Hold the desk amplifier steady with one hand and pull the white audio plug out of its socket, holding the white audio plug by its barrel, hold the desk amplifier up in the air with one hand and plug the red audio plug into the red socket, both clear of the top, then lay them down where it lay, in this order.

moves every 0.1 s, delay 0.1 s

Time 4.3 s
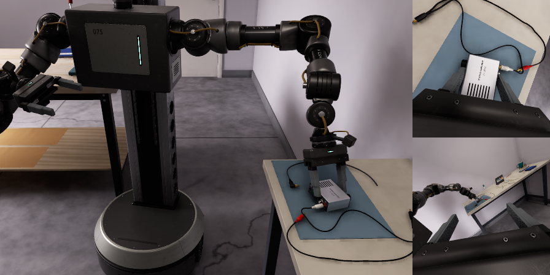C529 R407587457593507465465523409110e313627511 L587643425514587452404500473070e587556514

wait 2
R505501500500500501497 L500493501
R511503499499500502500 L499484502
R520507498499499503495 L498469502
R528511497499499505495 L496457504
R536513496499499506500 L494449505
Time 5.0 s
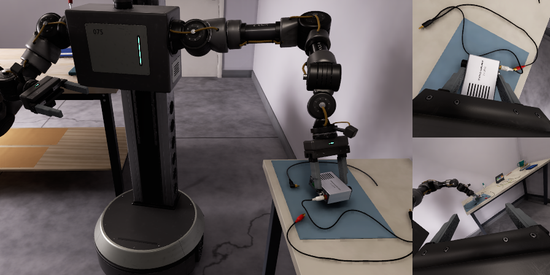C529 R416590456593511466464520409102e319628506 L587632427514587452404500473070e587550518

R540513495498499507500 L489450505
R542514494498499507500 L481459506501497501500
R541514494498499507495 L473470506502494503500
R541515495498499508500 L469482505503489504500
R539514495498499507497 L470491504504486505500e499524475
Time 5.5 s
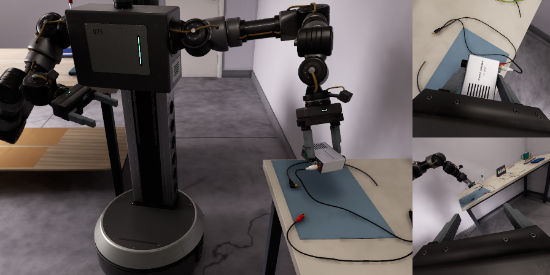C529 R437597453592521468464513407097e337627494 L576613430515588455407498464070e586548517

R532511496499500506500 L475498503504488505500e498519477
R522508497499500504500 L482501504503491504500e497505484
R516506498499500503500 L483501505502492503500e496489489
R515506499499500503500 L482500504502493503500e494475490
R517505498499500503500 L479500503502493503500e491465489
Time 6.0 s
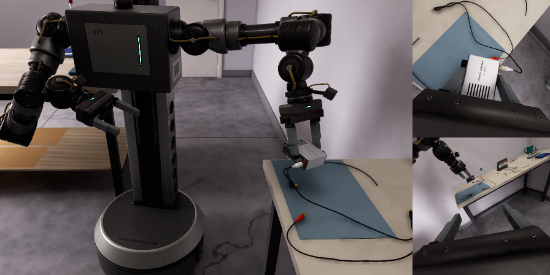C529 R450602451590528468464508407094e349627489 L566613432516591463415494448070e584547509

R526509496499499504497 L470502503503490505500e483452482
R536513495499499506495 L460503505504486506500e476450473
R541514495498499507500 L454504506505484507500e473459467
R541513495498499507500 L453504507505484507500
R541514495498499507500 L455504507505484507500
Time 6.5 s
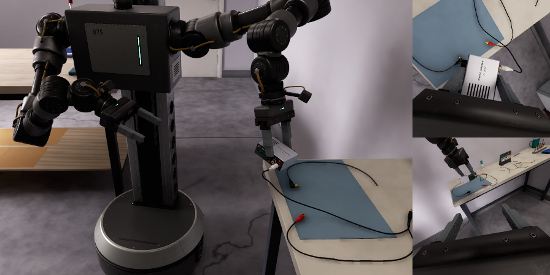C529 R469608448588537469466502406089e365624485 L545615434515595473431491428070e572525494

R541514495498499507500e537492495 L455503507505483508500
R541514494498499507500e537491496 L454503507504483508500
R541513494498499507500e536488497 L454503507504483507500
R538513495498500507500 L456503507505484507500
R533511496498500506500e524484494 L459502505505485506500
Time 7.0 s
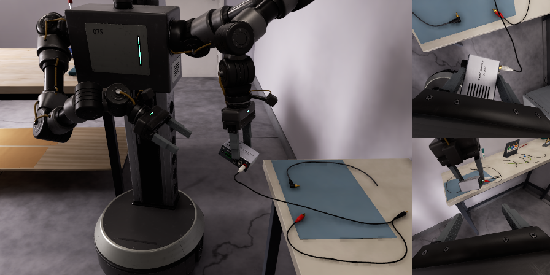C529 R490616445583547469468495405089e383619483 L521618438509599486457491410070e557516479

R523508497499500504500e514484491 L470501504503489505500
R514504498499500502500e507488493 L481500503502493503500
R506502499e502494496 L491499502501496502500
R502500500500500500500e501497499
hold
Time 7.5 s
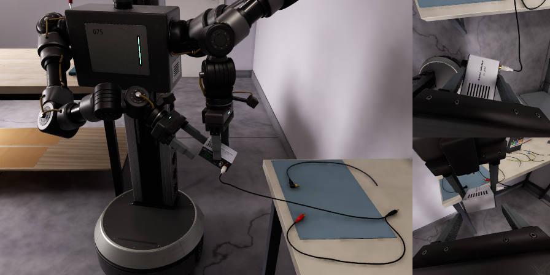C529 R498619444581550469469492405089e387614480 L512618440506599491469493405070e551515474

hold
hold
hold
hold
Re492488489
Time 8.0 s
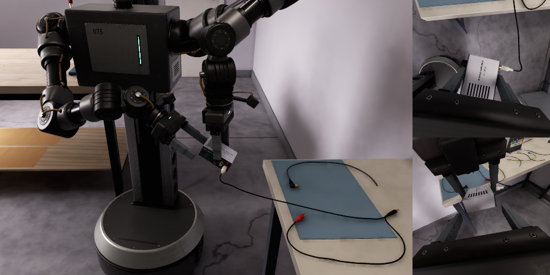C529 R498618444581550469469492405089e387614480 L512618439506599490469493405070e551515474

Re485476481
Re484469479
Re486468481
Re488466482
Re491463483
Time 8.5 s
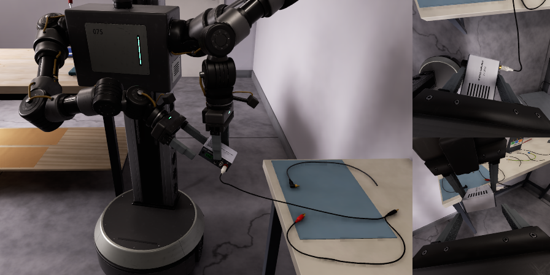C529 R498618444581550469468492405089e380599470 L512618439506599490469493405070e551515474

R502501499e497473489
R505503498e504487496
R512506497e513499502
R518509494500500501500
R519510494
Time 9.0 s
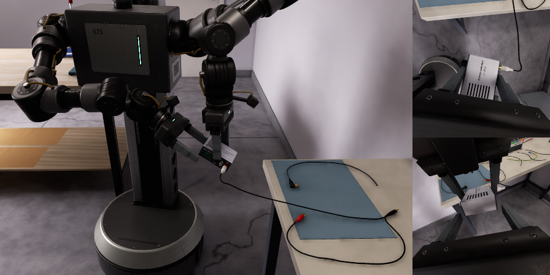C529 R503621442581550469469492405089e383592468 L512618439506599490469493405070e551515474

R516508494501500500500
R511506496
R507503498
R503501499
hold
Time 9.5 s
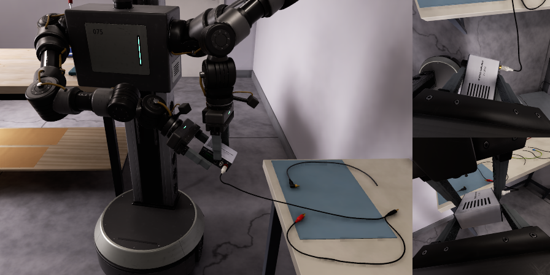C529 R508624440581551470469493405089e389592469 L512618439506599490469493405070e551515474

hold
R500500501500500500460
R499500501500500500460
R499500501500500500460
R500500500500500500460
R500500500500500500460
